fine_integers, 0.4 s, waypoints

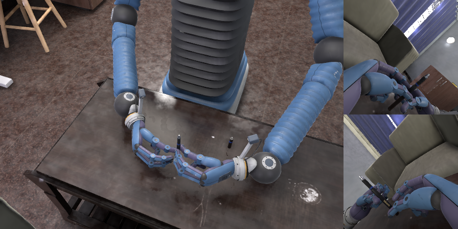R 788 96 89, 8 99 -12, 100 -8 0, 19, tips 15 25 144, 24 59 143, 7 59 142, -9 31 70. L 795 130 127, -23 -97 0, -97 23 0, 7, tips 15 -28 144, 24 -51 142, 7 -51 142, -9 -33 64. Camera 1203 262 807, -59 -23 -77, -37 93 0
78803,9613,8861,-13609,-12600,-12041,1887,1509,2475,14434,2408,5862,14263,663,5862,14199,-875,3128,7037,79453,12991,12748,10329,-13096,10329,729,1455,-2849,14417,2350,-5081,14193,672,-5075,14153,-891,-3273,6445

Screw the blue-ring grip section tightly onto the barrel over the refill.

78926,11619,8541,-13643,-12634,-12026,1897,1492,2424,14425,2406,5862,14264,667,5808,14193,-877,3127,7047,79469,12965,12742,10326,-13101,10323,0,1485,-3182,14422,2322,-4959,14147,658,-4925,14172,-889,-3226,6456
